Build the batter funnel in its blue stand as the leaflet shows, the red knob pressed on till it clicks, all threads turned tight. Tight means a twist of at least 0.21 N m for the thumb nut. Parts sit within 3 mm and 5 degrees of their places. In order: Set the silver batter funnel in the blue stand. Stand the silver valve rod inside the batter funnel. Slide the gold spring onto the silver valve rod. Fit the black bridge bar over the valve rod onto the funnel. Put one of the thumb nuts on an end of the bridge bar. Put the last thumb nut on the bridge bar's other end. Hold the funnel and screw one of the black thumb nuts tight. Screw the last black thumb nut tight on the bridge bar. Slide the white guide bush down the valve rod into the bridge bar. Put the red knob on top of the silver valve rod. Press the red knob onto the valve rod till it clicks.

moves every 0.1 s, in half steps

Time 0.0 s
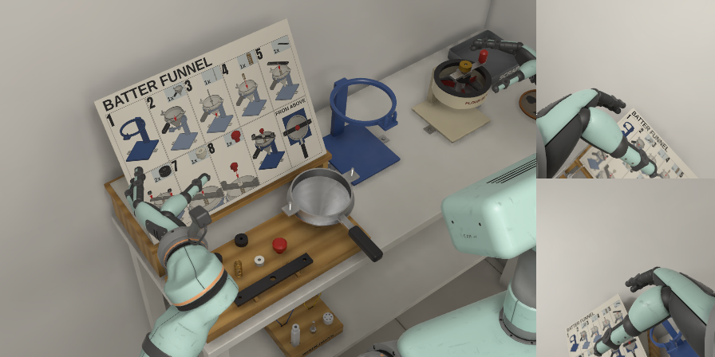C549 R589702489402502482481483597081t513490603i518589604m503590605e675757439 L460692419523505597597486478081t513510603i518411604m503411605e449740325

R501498498 L501498498
hold
Ri501500500
Rm501500500 L502496497
Ri502500500m502500500
R502496497
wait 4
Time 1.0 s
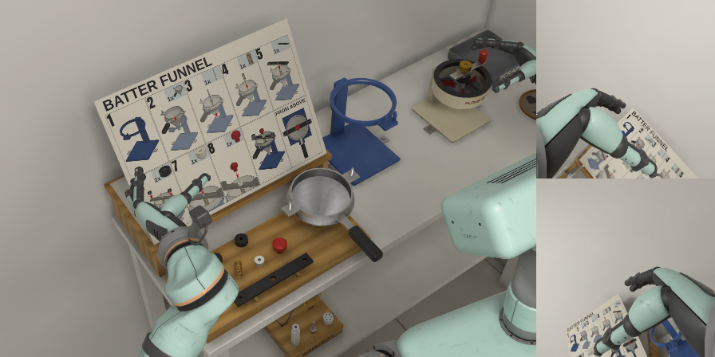C549 R589701489402502482481483597081t513490603i520589604m505590605e675757439 L460692419523505597597486478081t513510603i518411604m503411605e449739325

R502490497e508486498 L502492497e501490494
R502476497e520460493 L503476495e503468483
R503460495502500501500e525436489 L501460494502500501500e504448477
R504450493e525426489 L502450492e503438479
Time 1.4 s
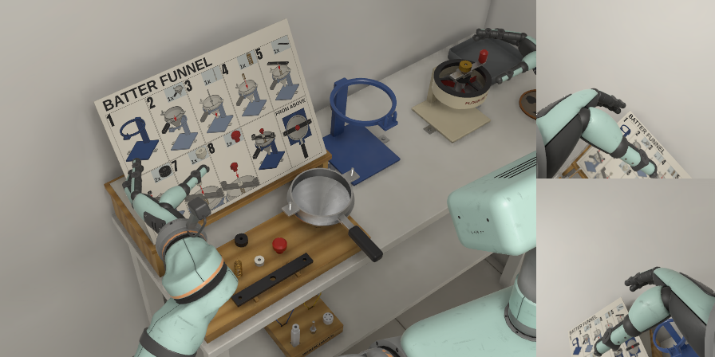C549 R589695488402502481481483597081t513490603i520589604m505590605e678749437 L460686418523504597597486478081t513510603i518411604m503411605e449733322

R501444494e522422494 L503444495e500432484
R501452498e515434495 L501452498e502440489
R501462503e509444493 L499462502e502452492
R499464502e509446493 L499462502e502454492
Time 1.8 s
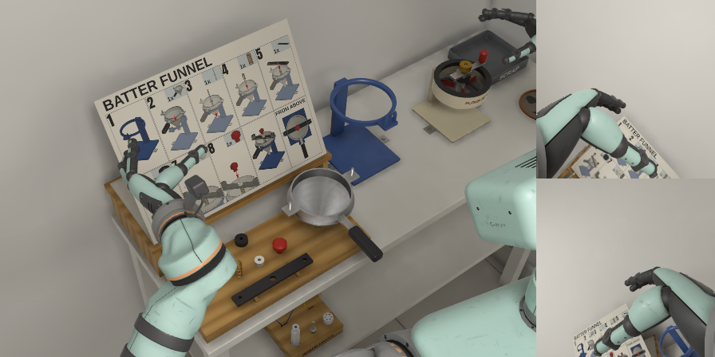C549 R589685488402502481481483597081t513490603i520589604m505590605e682734436 L460676418523504597597486478081t513510603i518411604m503411605e450719319

R500464500e509444493 L500462500e501454494
R500468500e510448492 L501468498e503462495
R500480500e508458491 L501480498e505474496
R501494498498500499500 L500492500498500499500e502488497
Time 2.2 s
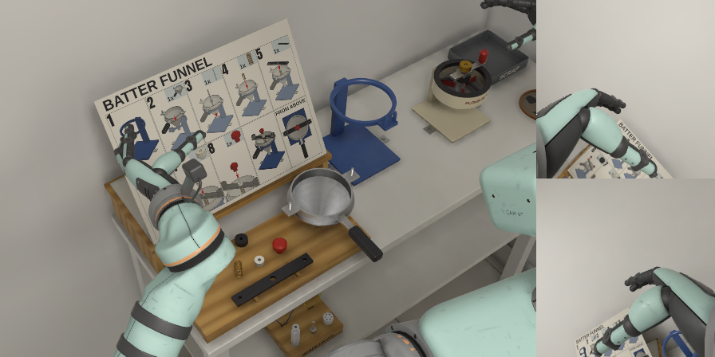C549 R589680489402502481481483597081t513490603i520589604m505590605e684723434 L460670419523505597597486478081t513510603i518411604m503411605e450711318

hold
hold
hold
R501494498
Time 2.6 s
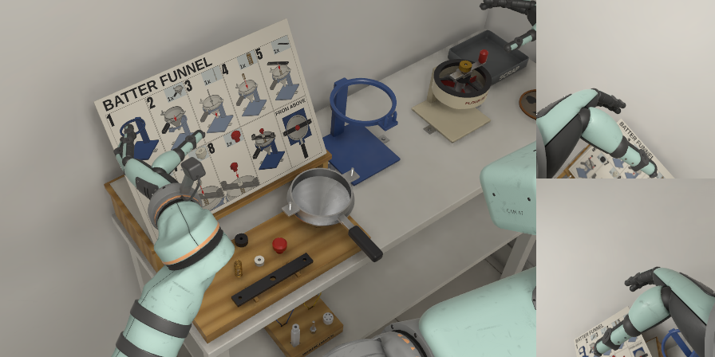C549 R589680489402502481481484597081t513490603i520589604m505590605e684722434 L460671419523505597597486478081t513510603i518411604m503411605e450711318

B503499504
B511497517
L502498501 B523495534
B532493548
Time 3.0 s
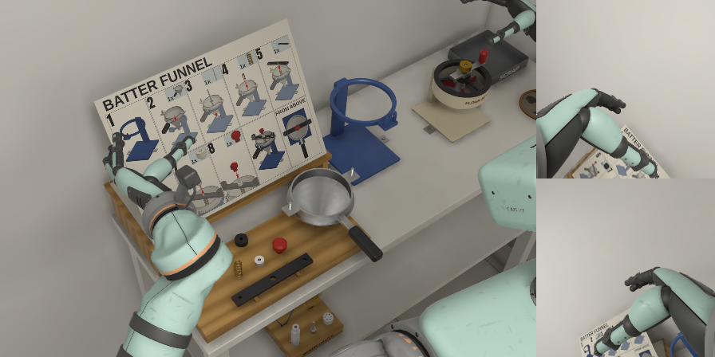C549 R579679494403502474474483595081t513490603i520589604m505590605e679722445 L456670414515504599598486485081t513510603i518411604m503411605e452711316

B537492555
B536493552
B529494542
B516496525
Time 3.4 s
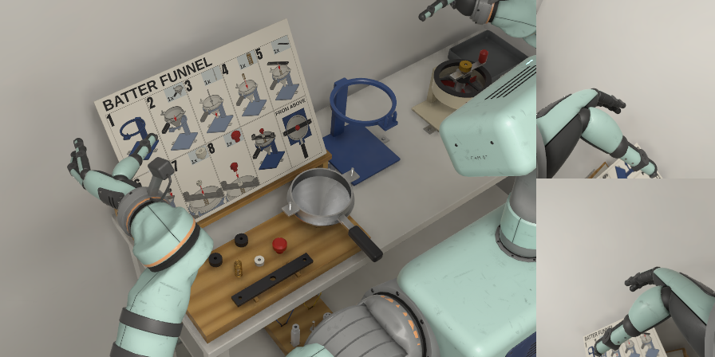C549 R554681512408502461461484591081t513490603i520589604m505590605e661722474 L443672416501506600599485500081t513510603i518411604m503411605e456711312

hold
hold
hold
hold
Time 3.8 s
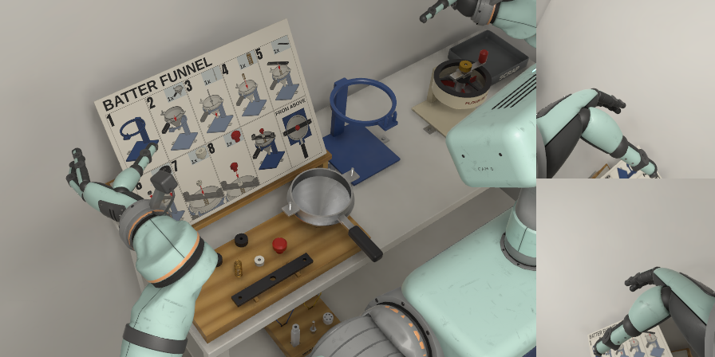C549 R555679507408502460461483590081t513490603i520589604m505590605e660722476 L445670410501505600599486500081t513510603i518411604m503411605e457711311

hold
hold
hold
hold
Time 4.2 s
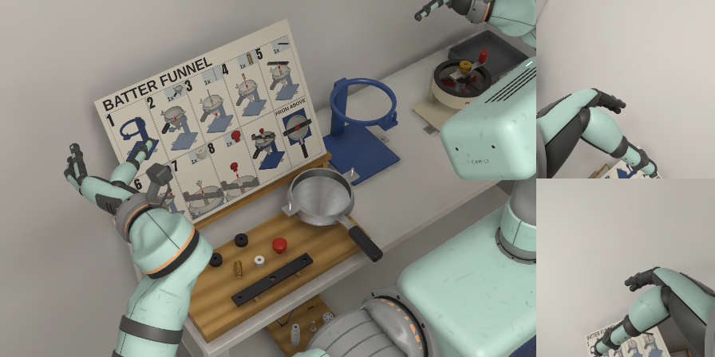C549 R554680510408502460460484590081t513490603i520589604m505590605e659722476 L444671413501505600599486500081t513510603i518411604m503411605e457711311

hold
hold
hold
R497496498493498505500
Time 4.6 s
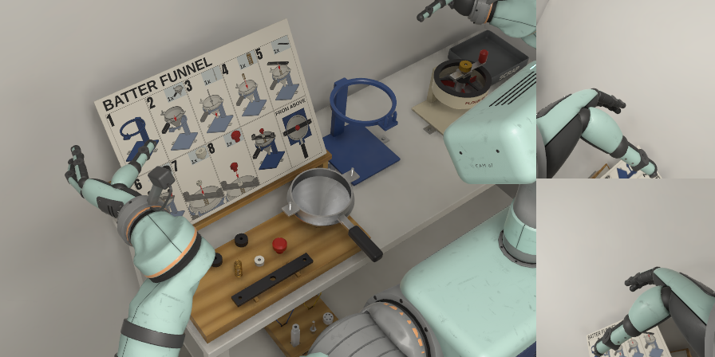C549 R554680509408501460460484590081t513490603i520589604m505590605e659722476 L444671412501505600599486500081t513510603i518411604m503411605e457711311

R493488491482494510500e494502503
R490480485470488520500e495500504
R490472478456484528500e491504504
R488468477441478533500e485508505
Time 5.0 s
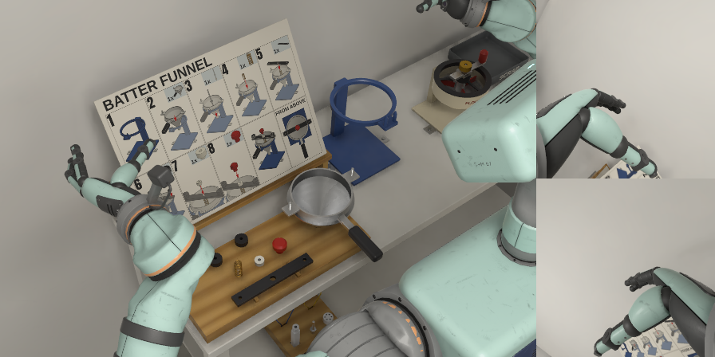C549 R552675505415474454452502588081t513490603i520589604m505590605e658723477 L444671412501505600599486500081t513510603i518411604m503411605e457711311

R488464481427472538500e483510506
R488466488413468542500e480512507
R489470496402464545500e479512508
R489480507389460546500
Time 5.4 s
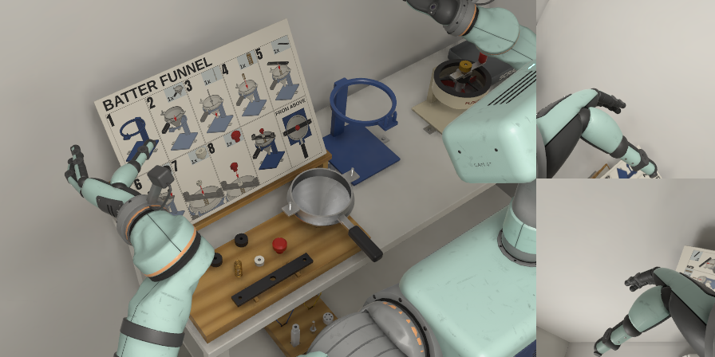C549 R550667504443422474426535557081t513490603i520589604m505590605e654725478 L444671412501505600599486500081t513510603i518411604m503411605e457711311

R485494517377456548500
R480514526370454549500e470512508
R474536529363452547500e470512508
R465560528357454546500e469510510
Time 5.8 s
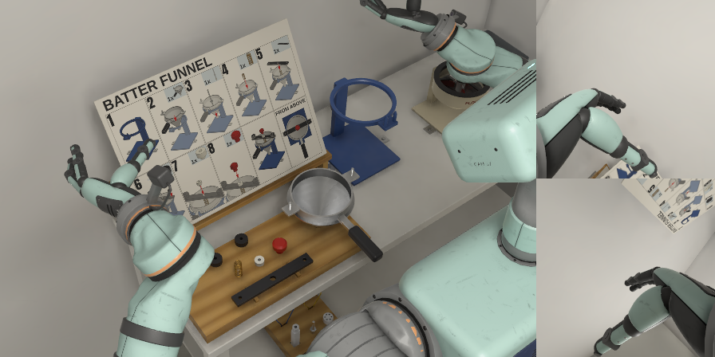C549 R545672513472418549404526488081t513490603i520589604m505590605e647728480 L444671412501505600599486500081t513510603i518411604m503411605e457711311

R457586519355458542500e469508510
R451606504354464540500e469504510
R450622487354472535500e469504510
R453628466360480529500e469502510
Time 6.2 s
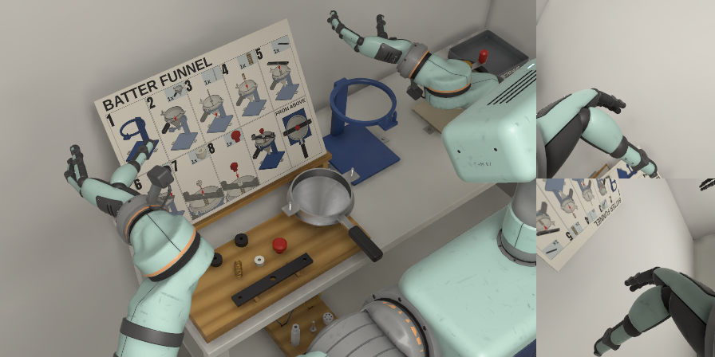C549 R533700514466497594412466468081t513490603i520589604m505590605e640730482 L444671412501505600599486500081t513510603i518411604m503411605e457711311

R460630446367488522500e467500509
R469626431376498513500e470500508
R480616423388506506500e470500508
R492602419401512500500e473498507
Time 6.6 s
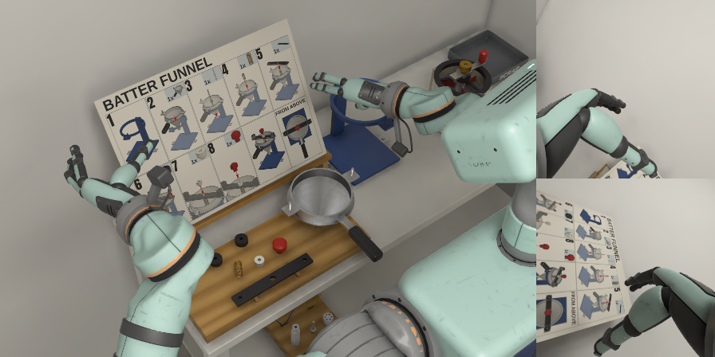C549 R527730497464569562416446512081t513490603i520589604m505590605e633731483 L444671412501505600599486500081t513510603i518411604m503411605e457711311

R503588420412516495500e475498506
R508574426426518492500e478498506
R511560434442516489500e479498504
R515546446456516488500e484498504
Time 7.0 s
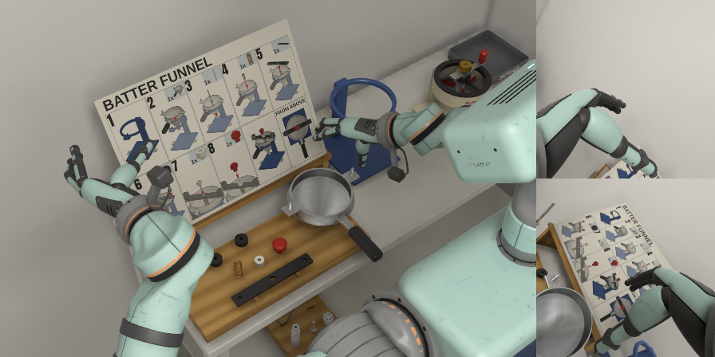C549 R529747481475594524418467546081t513490603i520589604m505590605e628731484 L444671412501505600599486500081t513510603i518411604m503411605e457711311

R516534456467514490500e486498504
R512522468476510493500e489498503
R508510482486506496500
R504502493
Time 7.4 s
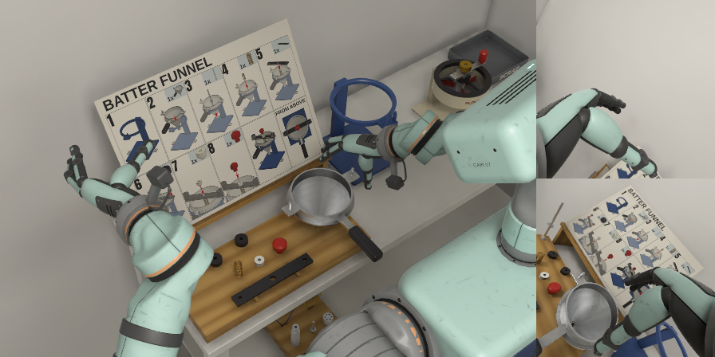C549 R531752474481598511420478556081t513490603i520589604m505590605e626731485 L444671412501505600599486500081t513510603i518411604m503411605e457711311

R503498499498500499500
hold
R503498499
Rt500501500i500496501m500498500
R505510496t500507501i500490501m500493500
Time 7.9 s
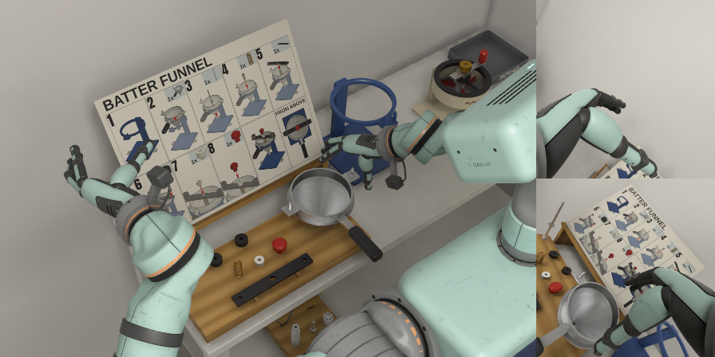C549 R531752474482598510420479556081t513490603i520588605m505589605e625731485 L444671412501505600599486500081t513510603i518411604m503411605e457711311

R510524492t500512501i500486501m500488500
R512532488t500515501i500488500m500488500
R512532488t500513500i500489500m500488500
R512532488t500512500i500489500m500488500
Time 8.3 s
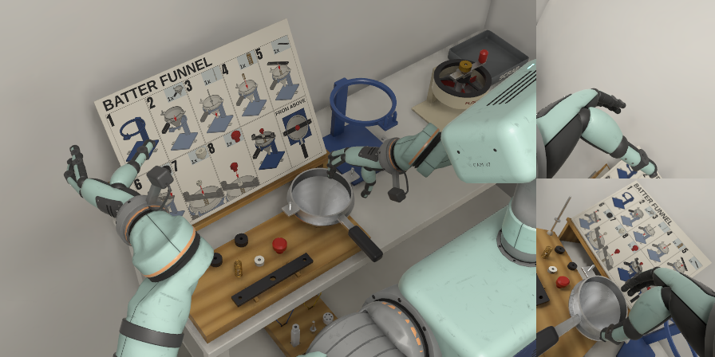C549 R533759472481598510420479556057t513504605i520573605m505576605e628736482 L444671412501505600599486500081t513510603i518411604m503411605e457711311

R512534488t500513500i500489500m500488500
R511532490t500513500i500489500m500488500
R509528489t500511500i500495500m500488500
R507516492t500503500i500494500m500495500
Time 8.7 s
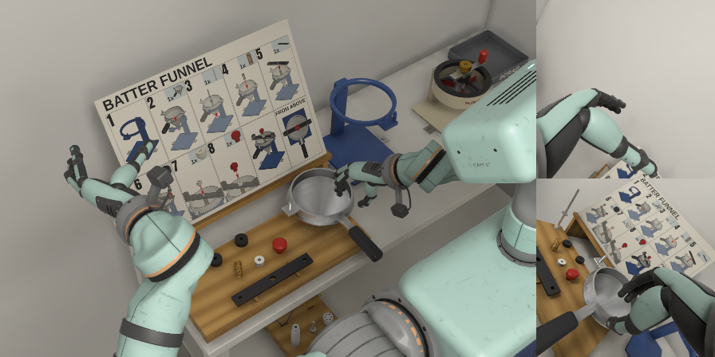C549 R534767470482598510420479556030t513518605i520560606m505561605e631740478 L444671412501505600599486500081t513510603i518411604m503411605e457711311

Rt500503500m500495500
Rt500507498i500494499m500496499
Rt500501500i500499500m500499500
Rt500506499i500497499m500497499
